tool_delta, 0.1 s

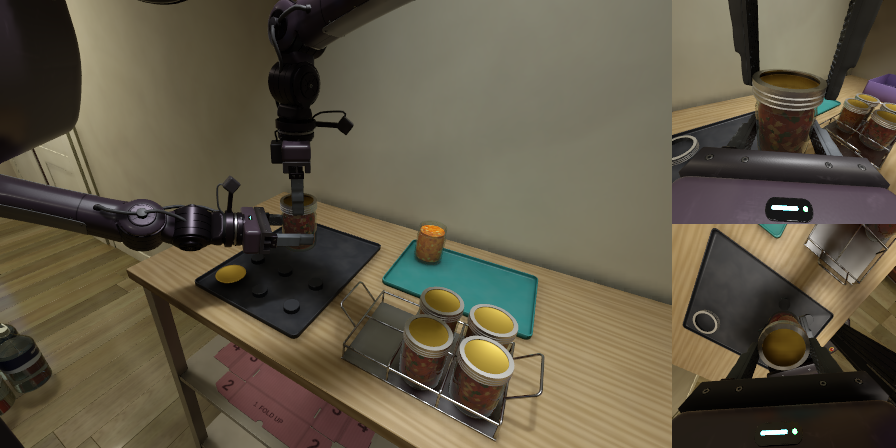R -67 260 570, 0 100 0, 11 0 -99, 70. L -60 328 572, 93 18 33, 33 0 -94, 69. Base. Camera 476, 1 48 88, 100 -3 0

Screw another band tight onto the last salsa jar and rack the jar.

R500499499500500508494 L500500500500500500488 B500500500
